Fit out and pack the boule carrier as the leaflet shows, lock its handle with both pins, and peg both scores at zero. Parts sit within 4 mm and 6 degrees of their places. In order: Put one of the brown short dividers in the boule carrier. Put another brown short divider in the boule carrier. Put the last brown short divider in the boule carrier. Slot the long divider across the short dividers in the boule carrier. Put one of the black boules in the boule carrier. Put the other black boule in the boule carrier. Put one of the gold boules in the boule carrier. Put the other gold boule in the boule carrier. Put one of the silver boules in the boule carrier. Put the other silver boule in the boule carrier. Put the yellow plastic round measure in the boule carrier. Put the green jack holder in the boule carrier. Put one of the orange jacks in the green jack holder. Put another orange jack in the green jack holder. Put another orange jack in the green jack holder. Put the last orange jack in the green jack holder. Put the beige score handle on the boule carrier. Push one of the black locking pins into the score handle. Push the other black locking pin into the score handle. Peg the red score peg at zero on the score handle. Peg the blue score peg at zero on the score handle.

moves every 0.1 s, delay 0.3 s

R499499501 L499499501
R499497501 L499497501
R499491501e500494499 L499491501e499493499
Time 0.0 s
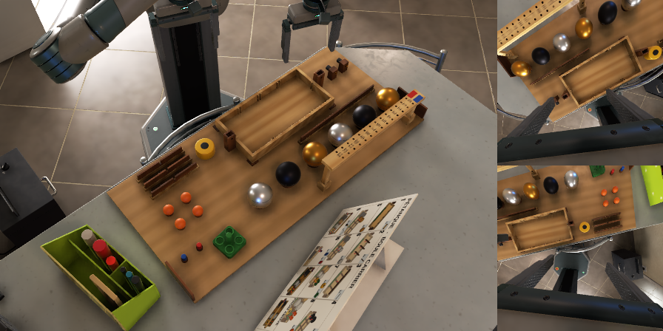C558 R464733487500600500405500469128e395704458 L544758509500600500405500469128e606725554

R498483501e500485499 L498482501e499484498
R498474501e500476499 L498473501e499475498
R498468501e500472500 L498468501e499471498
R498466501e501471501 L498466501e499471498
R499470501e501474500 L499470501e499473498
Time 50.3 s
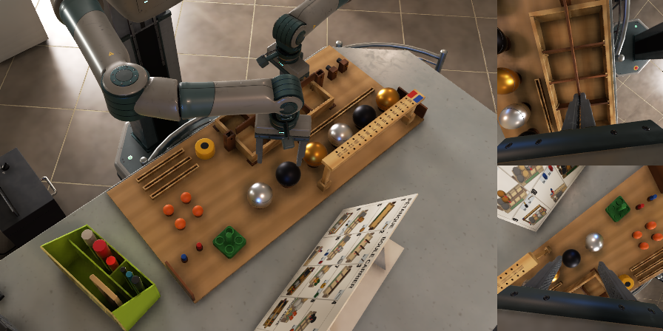C558 R522774430500600500400500508089e436703431 L530795502503600502435500576004e576729571

L499504501
L499505500
L499505500
L498504500
L497503499
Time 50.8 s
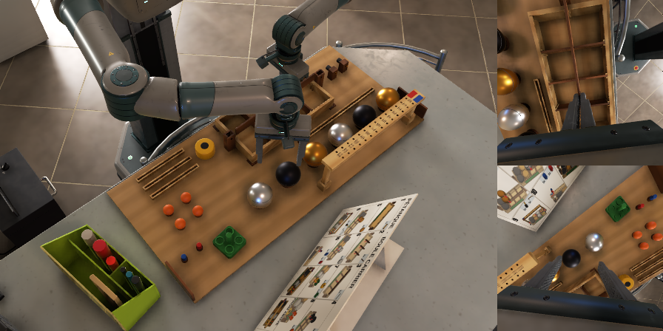C558 R522774430500600500400500508089e436703431 L530796502503600502435500576004e576729571

L496502498
L497503498500500501500
L498504500499500502500
L499505501498500502500
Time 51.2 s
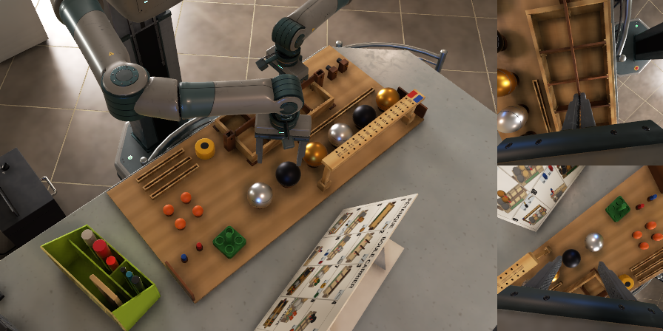C558 R522774430500600500400500508089e436703431 L530798502503600502435500576004e576731570

L499505501
L499505501499500501500
L499504501
L500504501
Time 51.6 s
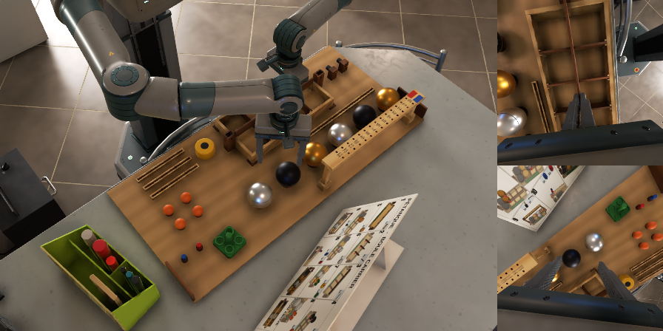C558 R522774430500600500400500508089e436703431 L529800502501600501435500576004e576732572

L500505501
L500505501
L499505501
L499505501
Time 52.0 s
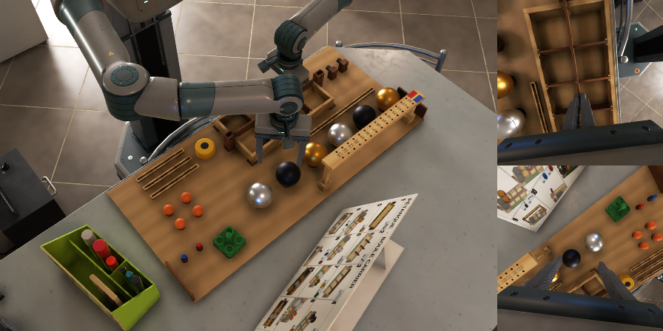C558 R522774430500600500400500508089e436703431 L530802502500600500435500576004e576733573

L499505501
L499505501
L499505501e499500498
L499505501
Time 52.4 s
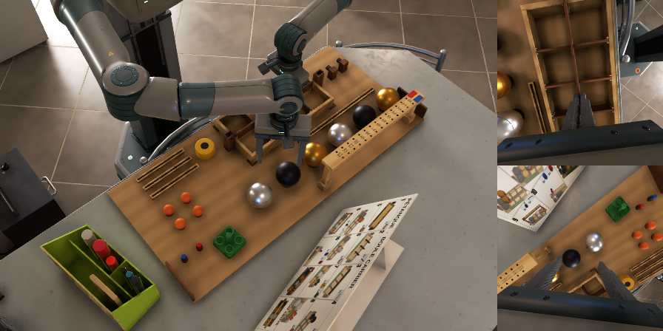C558 R522774430500600500400500508089e436703431 L530804502500600500435500576004e576734573

L499504500
hold
L499501500
hold
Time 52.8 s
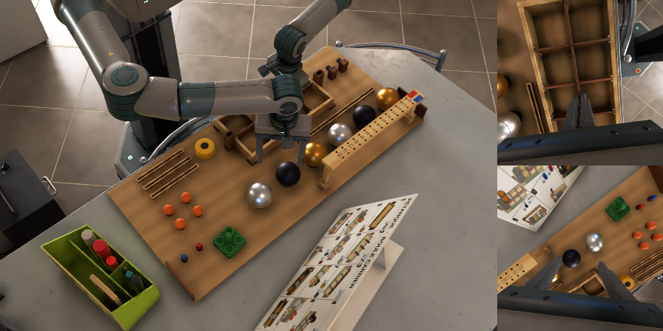C558 R522774430500600500400500508089e436703431 L530806502500600500435500576004e575734573

hold
R501500503 L499499501500500500515
R504502505 L499499501500500500514
R509511510
R513521513 L499497500
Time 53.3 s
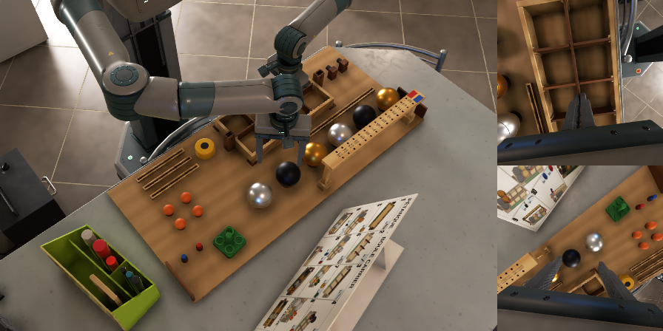C558 R522774430500600500400500508089e436703431 L530806502500600500435500576009e575735573

R516530515 L499491500
R516531514 L501484500500499500500
R511527511 L511478502500497500500
R505519506 L524474503500493500500
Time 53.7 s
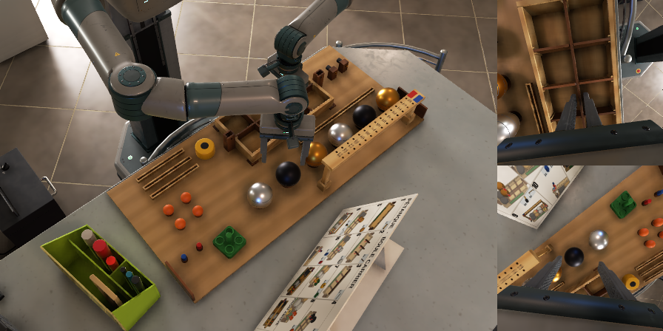C558 R526780434499600500400499508089e441707433 L530806502500600500435500576018e575734573

R501511503 L541474504500489499500
R499505501 L553475505500486500500
R499502500 L561477506500484500500
R499501500 L563477507500483500540
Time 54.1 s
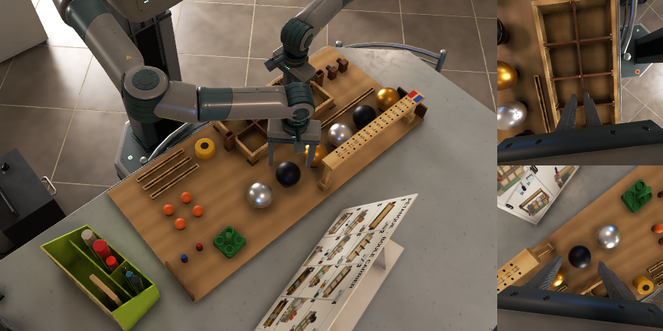C558 R530789437499600500400499508089e445712436 L537798502500600500430500572018e578729577

L562477507500483499540
L562477506500484499540
L562477506500484499540e504484512
L563478506501484499500e503485508
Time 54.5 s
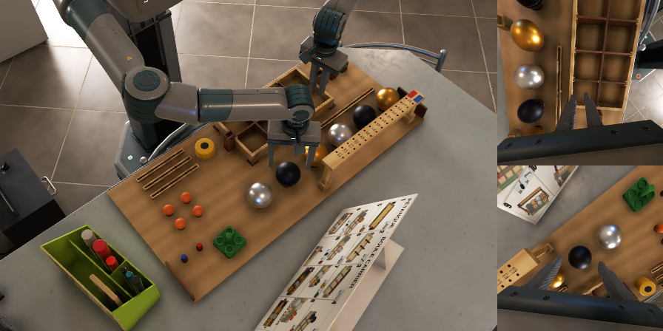C558 R530790437500600500400500508089e445712436 L556791504499600500419499558035e580725585

L563477506500483499500e502486505
L562477506500483499500e502486501
L562477506500483499500
L562477506500483499500
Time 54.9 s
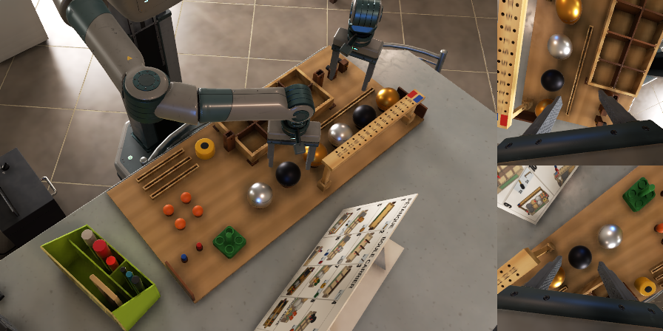C558 R530790437500600500400500508089e445712436 L579783506499600500409499541091e582720591

L560477505500483499500
L555481505500484499500
L541490504500489498500
L526499503500494498500
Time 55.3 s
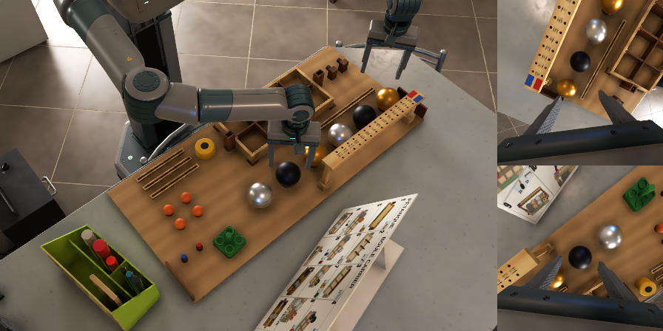C558 R530790437500600500400500508089e445713436 L602776509499600500402499521091e583715592

L512504502
L504504501
L500502500
hold
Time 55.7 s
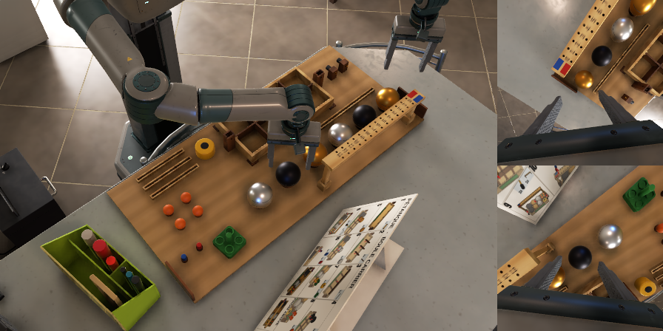C558 R530790437500600500400500508089e444713436 L616773510499600500400499508091e582713589

L498500500
L498500500
hold
hold
